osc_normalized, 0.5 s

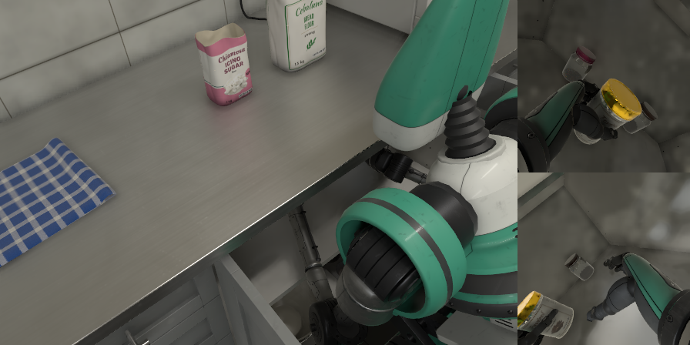R 630 -142 83, 80 55 -26, 56 -83 -1, 96, tips 15 -12 123, 21 104 125, 4 106 125, -13 107 122, -28 103 103. L 731 28 89, 63 -73 -25, -75 -66 1, 71, tips 14 -4 126, 21 -89 126, 3 -90 125, -13 -90 121, -28 -90 109. Camera -90 577 944, 61 -39 -68, -61 -78 -10

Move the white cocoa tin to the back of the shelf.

[0.000, 0.000, 0.000, 0.000, 0.000, 0.000, -1.00, 0.000, 0.000, 0.000, 0.000, 0.000, 0.000, 0.000, 0.000, 0.000, 0.000, 0.000, 0.000, 0.000, 0.000, 0.000, 0.628, -0.019, -0.057, 0.005, 0.006, 0.102, -0.16, 0.010, -0.004, 0.005, -0.007, 0.003, 0.000, 0.000, 0.000, 0.000, 0.000, 0.000, 0.000, 0.000, 0.000, 0.000]
